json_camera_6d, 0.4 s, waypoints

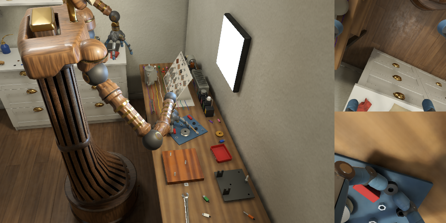R 21 130 1928, 1 76 64, -11 -64 76, 19, tips 0 -20 162, 136 0 166, 0 19 162, -136 0 165. L -396 -484 2179, -2 77 64, -17 63 -76, 195, tips 0 110 179, 110 0 179, 0 -110 179, -110 0 179. Base. Camera 2166, 2 -77 -64
{"right": {"position": [0.021, 0.130, 1.928], "rotation": [-0.994, 0.074, -0.078, -0.107, -0.640, 0.761], "gripper": 0.019, "thumb": [0.000, -0.020, 0.162], "index": [0.136, 0.000, 0.166], "middle": [0.000, 0.019, 0.162], "ring": [-0.136, 0.000, 0.165]}, "left": {"position": [-0.396, -0.484, 2.179], "rotation": [0.986, 0.124, -0.112, -0.165, 0.628, -0.761], "gripper": 0.195, "thumb": [0.000, 0.110, 0.179], "index": [0.110, 0.000, 0.179], "middle": [0.000, -0.110, 0.179], "ring": [-0.110, 0.000, 0.179]}, "base": [0.000, 0.000, 0.000]}

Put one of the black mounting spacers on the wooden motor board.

{"right": {"position": [0.021, 0.127, 1.926], "rotation": [-0.994, 0.073, -0.079, -0.108, -0.640, 0.761], "gripper": 0.005, "thumb": [0.000, -0.017, 0.161], "index": [0.127, 0.000, 0.172], "middle": [0.000, 0.016, 0.160], "ring": [-0.126, 0.000, 0.171]}, "left": {"position": [-0.396, -0.484, 2.179], "rotation": [0.986, 0.124, -0.112, -0.165, 0.629, -0.760], "gripper": 0.195, "thumb": [0.000, 0.110, 0.179], "index": [0.110, 0.000, 0.179], "middle": [0.000, -0.110, 0.179], "ring": [-0.110, 0.000, 0.179]}, "base": [0.000, 0.000, 0.000]}
